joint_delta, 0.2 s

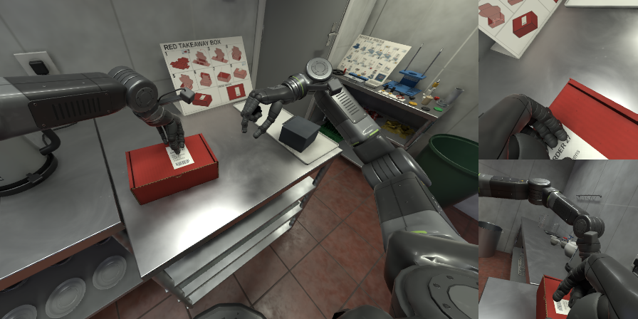R joints 69 55 -37 83 135 -88 -44, 471 -237 1004, -22 54 -81, 20 84 50, 11, tips 15 28 125, 15 65 125, 6 43 74, -10 40 66, -21 39 60. L joints 117 6 -114 68 106 -53 41, 595 -59 899, -24 -5 -97, -91 36 21, 20, tips 15 -29 124, 21 -64 125, 4 -64 125, -13 -65 121, -27 -67 109. Torso joints 194. Base. Head -24 38. Camera 145 -38 1280, 62 -33 -71, -41 -91 6

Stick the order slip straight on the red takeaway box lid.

R501501501502500500501499t501500500i500500500m500500500r500500500l500500500 L532514488562501511542501t500500500i500499500m500499501r500500500l500500500 B500500500
